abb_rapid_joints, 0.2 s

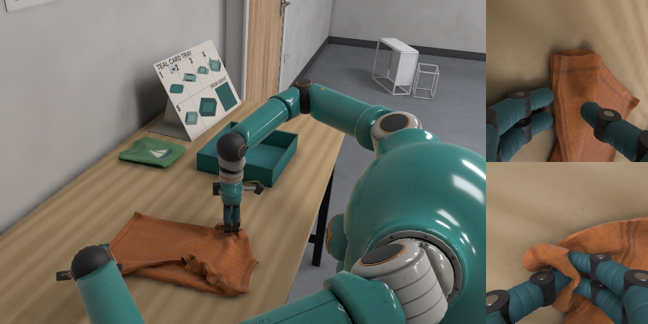R joints 94 67 -75 116 85 -81 -42, 447 -184 816, -1 -1 -100, -37 93 -1, 0, tips 0 -5 141, 12 8 144, -12 8 145. L joints 80 54 -56 83 -88 45 -25, 649 86 829, 35 -62 -71, 34 -62 71, 23, tips 0 21 145, 12 -20 146, -12 -20 146. Torso joints 408. Base. Camera 157 742 1548, 24 -84 -48, -96 -29 3
T_ROB_R: MoveAbsJ [94.4,67.3,-75.4,115.9,85.5,-81.3,-41.5], vmax, fine, tool0;
T_ROB_R: g_MoveTo 0.0;
T_ROB_R: Set_thumb [0.0,-4.6,140.5];
T_ROB_R: Set_index [11.5,7.6,144.1];
T_ROB_R: Set_middle [-11.5,8.3,144.5];
T_ROB_L: MoveAbsJ [79.9,54.3,-56.4,82.9,-88.3,44.8,-25.2], vmax, fine, tool0;
T_ROB_L: g_MoveTo 23.5;
T_ROB_L: Set_thumb [0.0,20.7,145.1];
T_ROB_L: Set_index [11.5,-20.0,146.4];
T_ROB_L: Set_middle [-11.5,-19.8,146.1];
Set_torso [408.3];
Set_base [0.0,0.0,0.0];

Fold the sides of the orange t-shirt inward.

T_ROB_R: MoveAbsJ [94.3,67.2,-75.5,115.8,85.3,-81.1,-41.5], vmax, fine, tool0;
T_ROB_R: Set_thumb [0.0,15.3,128.5];
T_ROB_R: Set_index [11.5,-10.4,135.0];
T_ROB_R: Set_middle [-11.5,-10.7,134.5];
T_ROB_L: MoveAbsJ [80.2,53.9,-56.8,83.5,-89.4,44.5,-23.7], vmax, fine, tool0;
T_ROB_L: g_MoveTo 23.8;
T_ROB_L: Set_thumb [0.0,20.7,145.0];
T_ROB_L: Set_index [11.5,-20.2,146.4];
T_ROB_L: Set_middle [-11.5,-19.8,147.1];
Set_base [-0.1,-0.2,0.0];
